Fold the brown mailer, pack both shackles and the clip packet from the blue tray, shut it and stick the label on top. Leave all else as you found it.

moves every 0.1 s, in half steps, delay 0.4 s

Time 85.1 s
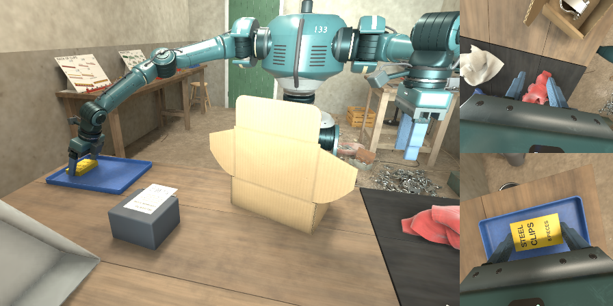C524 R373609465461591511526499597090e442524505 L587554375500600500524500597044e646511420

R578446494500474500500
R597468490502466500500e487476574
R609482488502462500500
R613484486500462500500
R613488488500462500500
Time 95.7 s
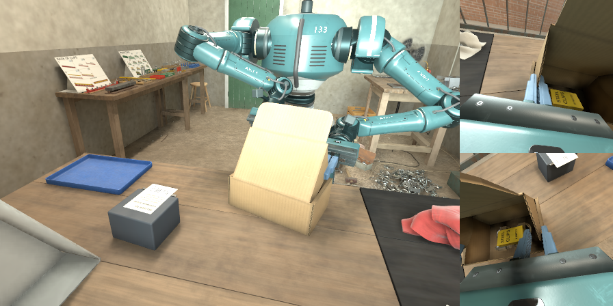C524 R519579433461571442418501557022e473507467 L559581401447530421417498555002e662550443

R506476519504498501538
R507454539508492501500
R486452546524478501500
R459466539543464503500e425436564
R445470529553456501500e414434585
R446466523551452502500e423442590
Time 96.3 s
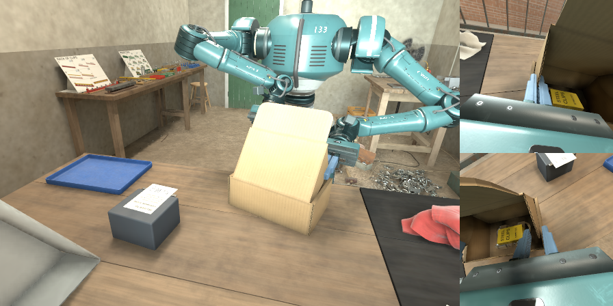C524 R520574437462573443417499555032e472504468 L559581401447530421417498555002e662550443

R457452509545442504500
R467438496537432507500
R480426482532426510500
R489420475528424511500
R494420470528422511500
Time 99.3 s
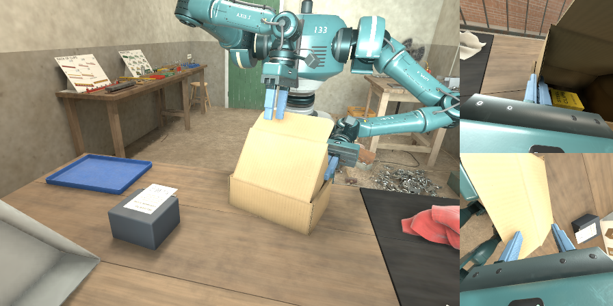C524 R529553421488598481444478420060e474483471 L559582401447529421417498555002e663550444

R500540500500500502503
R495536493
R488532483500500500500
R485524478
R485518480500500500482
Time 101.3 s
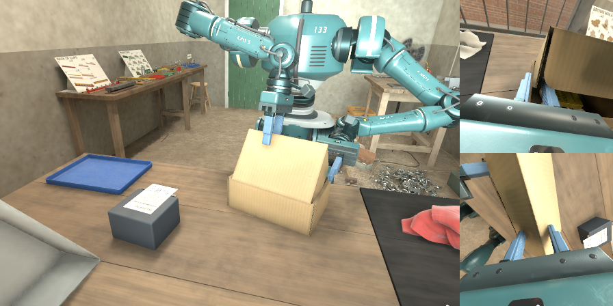C524 R528568420488598482445479419046e474491469 L561581404447531421416499555022e664549444

R507536509491500505500 L564498431531502476500
R505536507493502505500 L551500423537500473500
R505534507493502505500 L535498429541500473500
R503532506495500505500e511506493 L519500441543500472500
R503530506496500502503 L508500455547498470500
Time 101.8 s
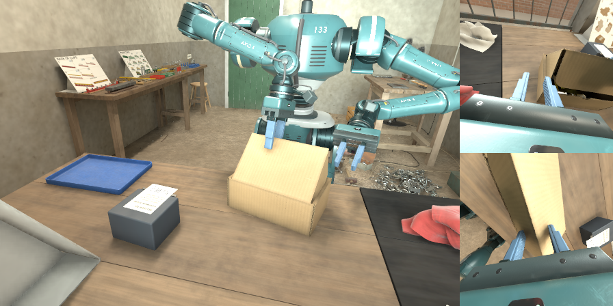C524 R530573423485596478446473420047e476493467 L577577402451550429417500556030e677532446

R502528504496502502500 L499502464548498468500
R503530506498502500515 L492500467548500468500
R507522511505500495500 L492498467548500468500e420484438
R510512515517500488513 L492496467548500468500e410478439
R514510518524500483500 L492494465548500466500e396482443
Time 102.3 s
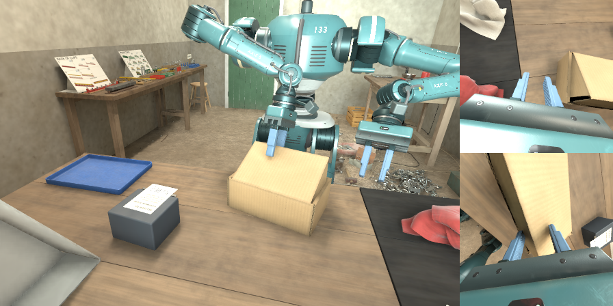C524 R531580425481594473447467422050e479495465 L582576387469584455417500556030e670524436

R515514520528500480500 L492492467544500468500
R515516520530500478500 L493494479530500480500
R512516517528500478500 L499498492
R510520513518500486500
R505524507509500495500
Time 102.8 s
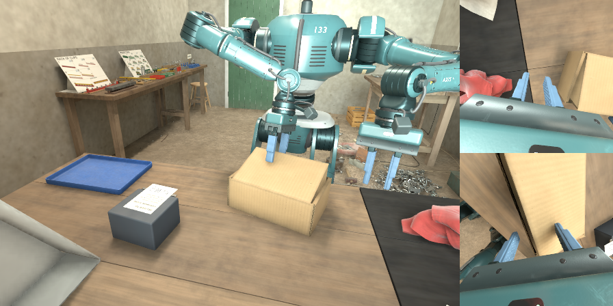C524 R534584429490599486444483419072e477499465 L579575379496600495418500557030e646520421

R502526504
R500520502
R500512502e506498497
Re506496497
hold
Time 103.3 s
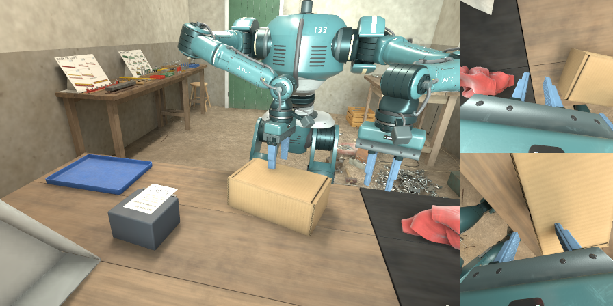C524 R536589431500600500443500418072e476505466 L579575378499600500418500557030e642519420

R500508502
hold
hold
hold
L500500498
hold
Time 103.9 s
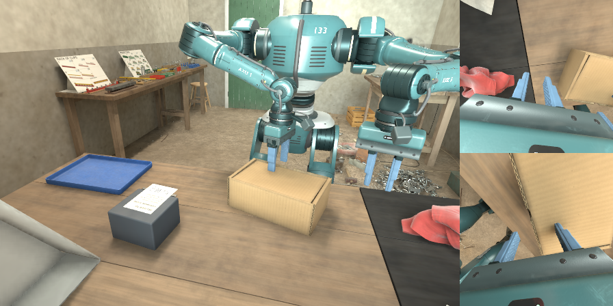C524 R536590431499600499443499418072e476505465 L579575378499600500418500557030e642520420

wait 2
R494470503
R482438504498500500460
R460434499479500513460
R435458498463500527460
R417476496452500534500
R409484497450500536500
R405484500450500536500
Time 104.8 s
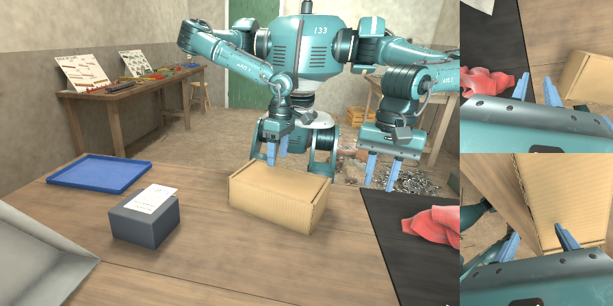C524 R533582432498600497443497418065e473498468 L579575377499600500418500557030e642520420

R407482500450500536500
R407482500448500537500e476506515
R409480499448500537500e466540516
R411482497448500535500e451572526
R413486495450500535500e448584535
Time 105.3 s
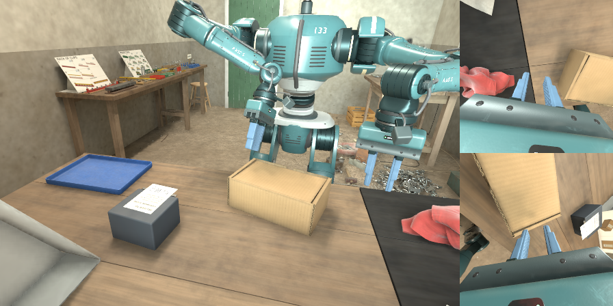C524 R511576431470585456452447430030e466489474 L579575377499600500418500557030e642520420

R412498489455496530500e444584551
R411512483465490523500e437572572 Le500500500
R412534471479482513500e435556591
R416550460493474507500e445546594
R423560449499474504500e458546584
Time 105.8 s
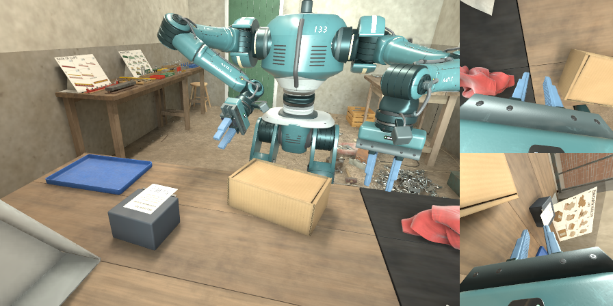C524 R489572430450545426475410463030e454505483 L579575377499600500418500557030e642520420

R432560442500476502500e477552561
R448552438e494548529
R464540442e505546507
R483524458
R491512479
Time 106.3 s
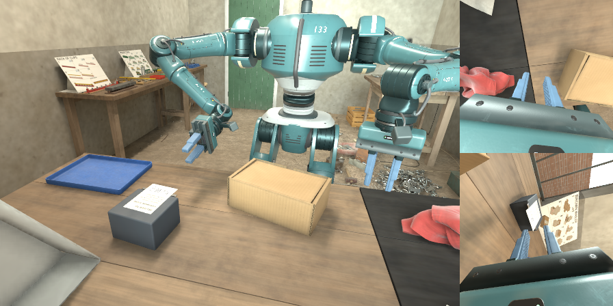C524 R468583421461530413487405473030e442518503 L579575377499600500418500557030e642520420

hold
R500502496
hold
R500500498
R500500496500500500496
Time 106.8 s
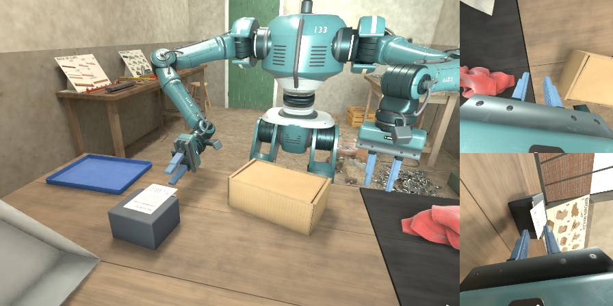C524 R461590411465530412489405472030e443525503 L579575377499600500418500557030e642519420

R493504479
R487510461
R484514456
R485512462
R493508477
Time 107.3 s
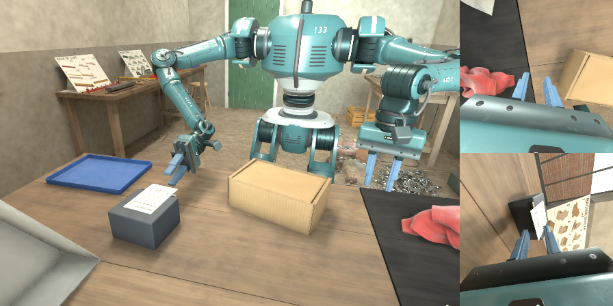C524 R461590410465530412489405472026e444525502 L579575377499600500418500557030e642520420

hold
hold
R498500502500500500474
R498500500
R500500500
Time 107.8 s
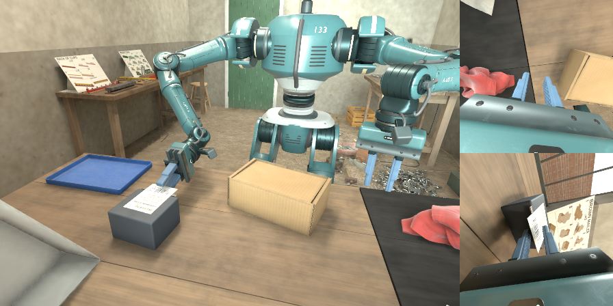C524 R458593401465530411489405472026e446527498 L579575377499600500418500557030e642520420

hold
hold
hold
hold
hold
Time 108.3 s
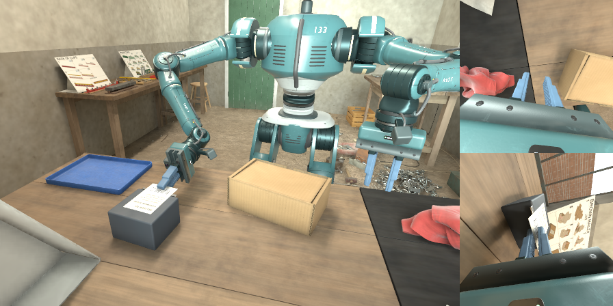C524 R457593402465530411489405472004e446527498 L579575377499600500418500557030e642519420

R505490509
R508470519e484472518
R514450529504498498500e479460525
R514446532e481466527
R526452547498506500500e485480526
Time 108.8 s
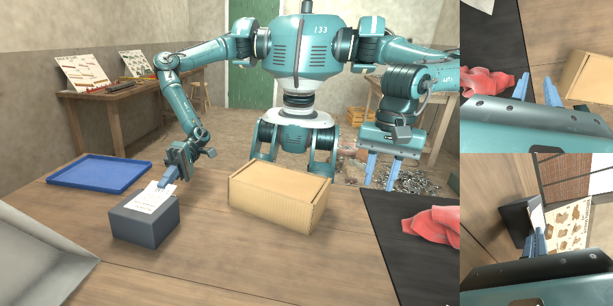C524 R457592401464528411490404473000e446527499 L579575378499600500418500557030e642520420

R538460566494512503500e491496521
R550464580491514505500e496508515
R555470588489516505500e501518506
R563476585489518505500e511532489
R572478578489518505500e522540467
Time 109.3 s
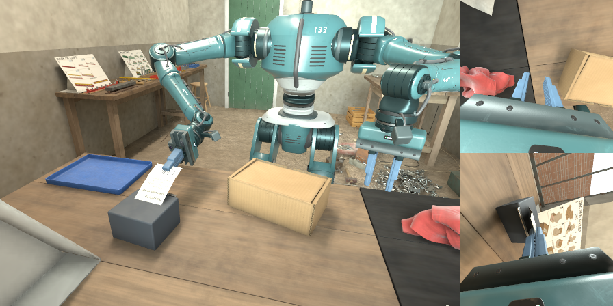C524 R462580411463530412488405473000e441520505 L579575377499600500418500557030e642520420

R588480558489514505500e539552445
R599482536491512505500e555576441 L496500500
R608490507493508505500e568596447 L477504509
R609496484e579600456 L454506520
R607498466496500502500e586594463 L441506526500498500500
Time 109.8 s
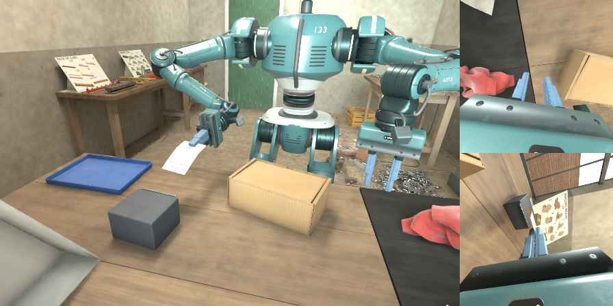C524 R478572432450520416489402483000e445528501 L579575377499600500418500557030e642519420

R604500459494500503500e591588472 L439506526
R603500457e598582480 L441504526
R603500457496498502500e605576487 L441504526
R603504455496498502500e610570492 L441506526
R597510458496498502500e609560502 L441506526500498500500
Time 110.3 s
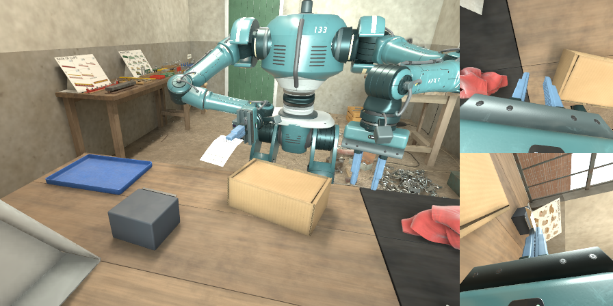C524 R505570430445515418492401488000e466552490 L570576381500600500417500556030e635520418

R569528473e583548518 L441504526
R537546491498498500500e548540530 L441504526
R516552502e527534537 L441506526
R509548507e521530538 L444504523
R507538509e514520529 L464502515
